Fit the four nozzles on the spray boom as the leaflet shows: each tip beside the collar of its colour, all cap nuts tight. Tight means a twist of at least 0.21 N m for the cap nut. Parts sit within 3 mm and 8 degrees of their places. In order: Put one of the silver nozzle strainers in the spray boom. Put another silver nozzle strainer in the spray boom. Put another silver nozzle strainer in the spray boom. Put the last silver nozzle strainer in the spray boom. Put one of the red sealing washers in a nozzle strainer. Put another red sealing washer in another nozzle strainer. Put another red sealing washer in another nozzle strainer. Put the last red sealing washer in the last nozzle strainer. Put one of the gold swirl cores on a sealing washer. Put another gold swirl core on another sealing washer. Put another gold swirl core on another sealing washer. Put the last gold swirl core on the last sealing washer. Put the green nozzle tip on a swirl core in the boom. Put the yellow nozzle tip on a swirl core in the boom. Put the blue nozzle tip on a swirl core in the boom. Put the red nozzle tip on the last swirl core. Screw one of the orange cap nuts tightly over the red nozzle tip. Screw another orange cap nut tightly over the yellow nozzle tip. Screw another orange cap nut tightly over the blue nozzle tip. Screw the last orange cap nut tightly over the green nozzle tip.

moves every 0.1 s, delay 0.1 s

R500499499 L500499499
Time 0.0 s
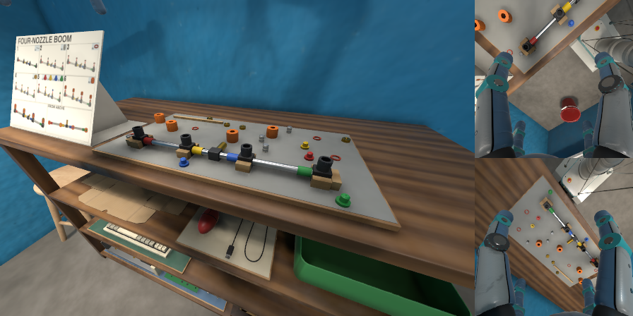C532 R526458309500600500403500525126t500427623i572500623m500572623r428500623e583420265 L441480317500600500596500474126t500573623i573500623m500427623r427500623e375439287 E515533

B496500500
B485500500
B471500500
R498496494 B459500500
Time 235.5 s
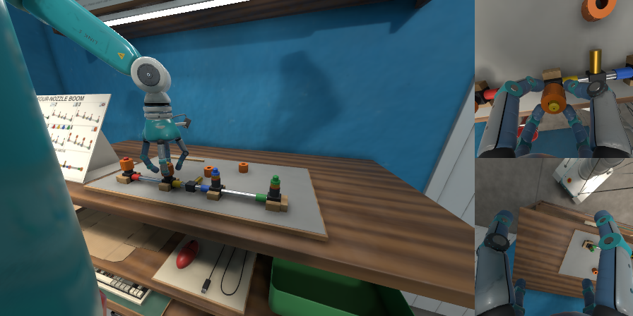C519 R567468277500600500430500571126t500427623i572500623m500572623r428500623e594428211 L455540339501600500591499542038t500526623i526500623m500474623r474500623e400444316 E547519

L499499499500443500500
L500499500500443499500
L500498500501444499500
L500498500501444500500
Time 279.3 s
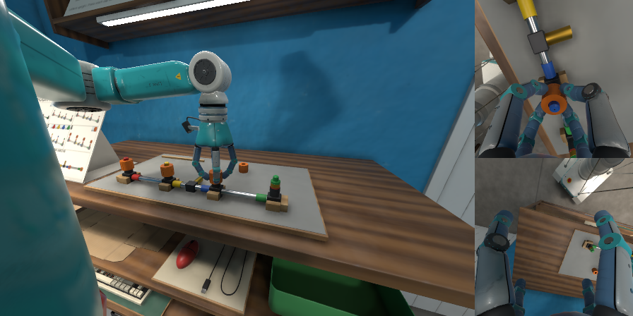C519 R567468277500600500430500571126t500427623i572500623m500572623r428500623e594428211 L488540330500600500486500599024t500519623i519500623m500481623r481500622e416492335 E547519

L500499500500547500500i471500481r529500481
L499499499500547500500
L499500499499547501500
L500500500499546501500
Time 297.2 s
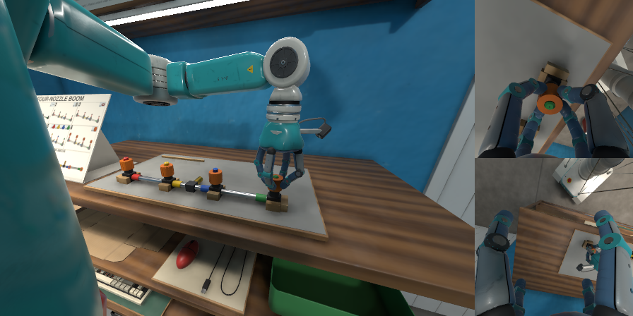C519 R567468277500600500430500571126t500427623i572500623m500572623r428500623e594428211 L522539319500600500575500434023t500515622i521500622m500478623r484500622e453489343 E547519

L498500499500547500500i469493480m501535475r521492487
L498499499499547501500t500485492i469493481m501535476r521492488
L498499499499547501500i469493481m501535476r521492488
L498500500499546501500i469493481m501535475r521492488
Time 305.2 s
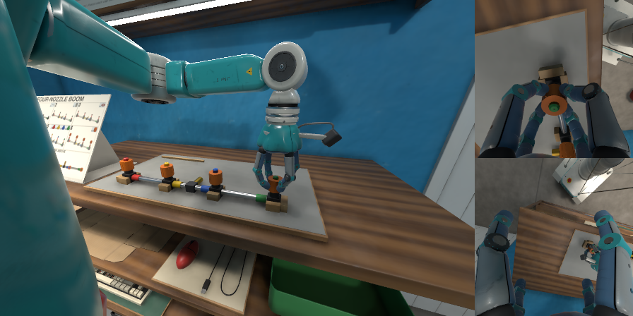C519 R566471276500600500431500573126t500427623i572500623m500572623r428500623e591431210 L522542321501600500521500402024t500519623i518500623m500481623r481500623e453490345 E547519

L498499499500546501500
L498500499500547501500
L498500500500547501500
L499499500499547501500
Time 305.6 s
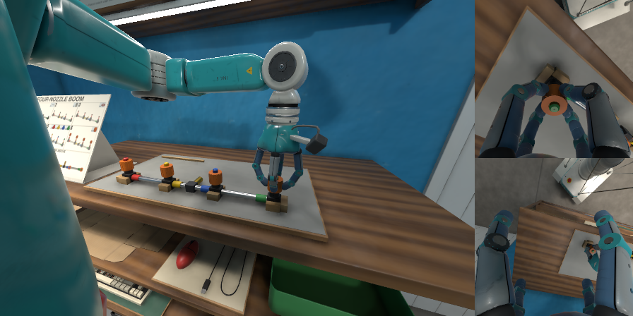C519 R566471276500600500431500573126t500427623i572500623m500572623r428500623e591431210 L522542320500600500453501411024t500519623i518500623m500481623r481500623e453489345 E547519

L499499500499546501500
L499500499500546500500
L499499499500547500500t500484492i478500487m499522488r523500488
L499499500500547500500t500483491i476500486m499525486r525500486
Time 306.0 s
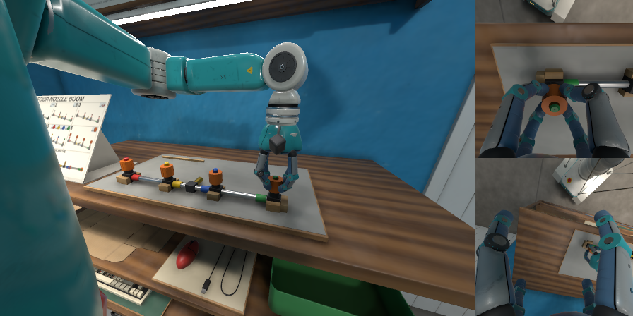C519 R566471276500600500431500573126t500427623i572500623m500572623r428500623e592431210 L522542321500600500408500461024t500519623i518500623m500481623r481500623e454488345 E547519

L499500500500535500500t500480489i473500483m499528483r528500483
L499500500500519500500t500478487i470500480m499530480r531500480
L499500500500508500500m499531480
Lm499531480
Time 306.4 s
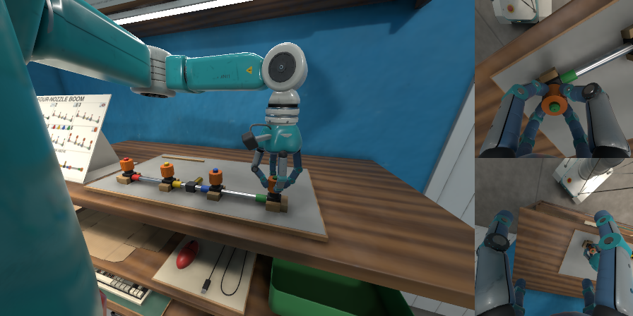C519 R566471276500600500431500573126t500427623i572500623m500572623r428500623e592431210 L522543321500600500400500503024t500519623i518500623m500481623r481500623e454487345 E547519

Lm499531480
hold
Lt500480489i473500483m499528483r529500483
L499499500t500491496i486500494m500514494r514500494
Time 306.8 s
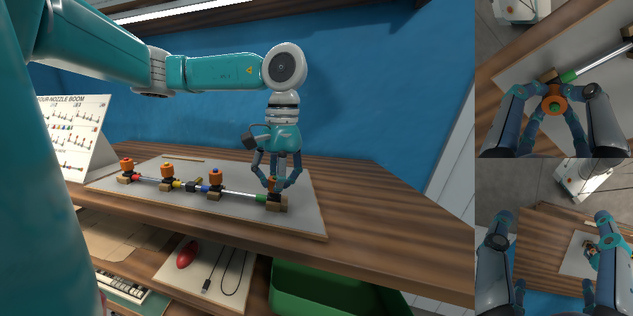C519 R566471276500600500431500573126t500427623i572500623m500572623r428500623e592431210 L522543321500600500400500504024t500519623i518500623m500481623r481500623e453487345 E547519

L499498500500498500500t500501500i500500501m500500501r500500501
Lt500502500i502500500m500498500r498500500
L499498500500497500500t500503500i503500500m500497500r497500500
L500498500500482500500t500503500i503500499m500497499r497500499
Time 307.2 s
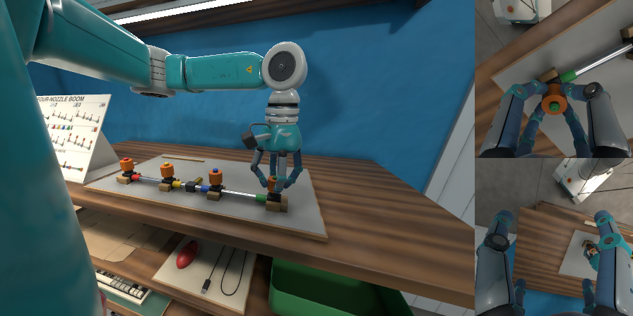C519 R566471276500600500431500573126t500427623i572500623m500572623r428500623e592431210 L522542321500600500400500503028t500521623i520500624m500479624r478500624e453487345 E547519

L500498500501460500500t500505500i506500499m500495499r496500499
L500498499501447500500t500503500
L499499499500444500500t500502500i504500500m500497500r497500500
L499499499500444499500t500501500
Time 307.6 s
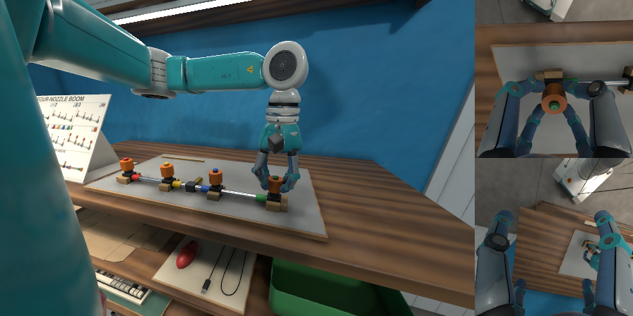C519 R566471276500600500431500573126t500427623i572500623m500572623r428500623e592431210 L522542321500600500416500446037t500525623i525500623m500475623r475500623e454487345 E547519

L500499499501443499500
L500498499501443500500
L500498500500444500500
L499499500500444499500
